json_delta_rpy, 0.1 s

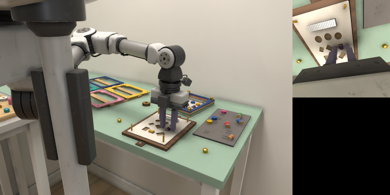R 459 -286 28, 0 0 -100, -34 -94 0, 28. Base. Camera -205 -377 371, 91 23 -35, 25 -97 1

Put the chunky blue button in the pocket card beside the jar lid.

{"arm": {"position": {"x": 7.5, "y": -9.0, "z": 8.0}}}
